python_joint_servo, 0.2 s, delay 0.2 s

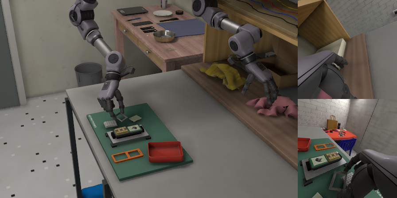R joints -35 10 97 -43 -45 117, 261 -407 59, 36 4 -93, 24 -97 5, 30, tips 15 13 125, 23 71 126, 5 44 66, -12 41 59, -27 38 54. L joints 33 -17 52 153 52 -157, 642 -2 141, 1 -1 -100, -99 -14 -1, 96, tips 15 12 123, 26 -105 124, 5 -106 125, -16 -106 122, -40 -102 103. Torso joints 791. Base. Camera 1384 -1250 890, -65 59 -48, 68 74 -1
right.servo_j([-0.612, 0.168, 1.695, -0.755, -0.791, 2.040])
right.gripper.move(0.030)
right.move_thumb(0.015, 0.013, 0.125)
right.move_index(0.023, 0.071, 0.126)
right.move_middle(0.005, 0.044, 0.066)
right.move_ring(-0.012, 0.041, 0.059)
right.move_little(-0.027, 0.038, 0.054)
left.servo_j([0.581, -0.295, 0.915, 2.666, 0.899, -2.736])
left.gripper.move(0.096)
left.move_thumb(0.015, 0.012, 0.123)
left.move_index(0.026, -0.105, 0.124)
left.move_middle(0.005, -0.106, 0.125)
left.move_ring(-0.016, -0.106, 0.122)
left.move_little(-0.040, -0.102, 0.103)
torso.move(0.791)
base.move(0.000, 0.000, 0.000)

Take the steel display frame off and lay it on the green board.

right.servo_j([-0.606, 0.152, 1.718, -0.759, -0.858, 1.862])
right.gripper.move(0.015)
right.move_thumb(0.016, 0.019, 0.124)
right.move_index(0.023, 0.066, 0.124)
right.move_middle(0.005, 0.044, 0.067)
right.move_little(-0.027, 0.039, 0.054)
